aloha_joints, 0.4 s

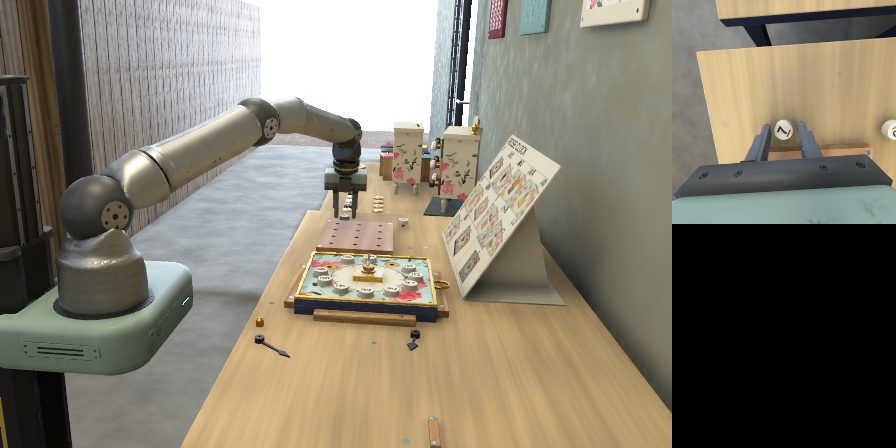R joints -56 66 11 39 -6 68 -30, 407 649 27, -1 14 -99, 100 3 0, 36. Torso joints 475. Base. Camera 519 -937 453, -8 96 -28, 100 9 3
[-0.974, 1.156, 0.186, 0.684, -0.103, 1.192, -0.527, 0.33, 0.475, 0.000, 0.000, 0.000]

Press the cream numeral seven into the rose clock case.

[-0.974, 1.158, 0.186, 0.686, -0.103, 1.188, -0.527, 0.00, 0.475, 0.000, 0.000, 0.000]
